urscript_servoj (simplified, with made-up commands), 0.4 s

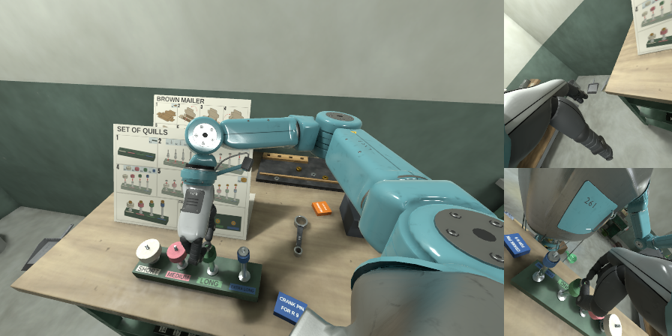R joints 94 52 -80 115 121 -78 -63, 374 -149 951, 0 0 -100, -55 83 0, 6, tips 18 32 107, 18 60 109, 7 45 64. L joints 64 41 -30 122 46 -109 45, 516 236 1001, 0 0 -100, -100 0 0, 96, tips 15 12 123, 21 -106 124, 4 -106 125. Torso joints 240. Base. Head -46 36. Camera 157 -63 1310, 56 -58 -59, -72 -70 0
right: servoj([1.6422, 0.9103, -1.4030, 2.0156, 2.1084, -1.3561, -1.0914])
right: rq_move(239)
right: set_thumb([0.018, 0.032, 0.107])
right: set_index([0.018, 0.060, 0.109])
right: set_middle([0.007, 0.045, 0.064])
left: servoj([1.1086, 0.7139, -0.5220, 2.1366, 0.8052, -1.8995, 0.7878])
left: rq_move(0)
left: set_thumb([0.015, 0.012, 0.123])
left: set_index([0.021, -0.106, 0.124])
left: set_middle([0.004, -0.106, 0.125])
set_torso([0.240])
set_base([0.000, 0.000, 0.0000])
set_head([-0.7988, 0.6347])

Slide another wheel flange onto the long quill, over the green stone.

right: servoj([1.6179, 0.9114, -1.4120, 2.0161, 2.0863, -1.3405, -1.1043])
right: rq_move(255)
right: set_thumb([0.018, 0.035, 0.105])
right: set_index([0.019, 0.053, 0.105])
set_base([0.000, 0.000, 0.0001])
set_head([-0.7963, 0.6352])
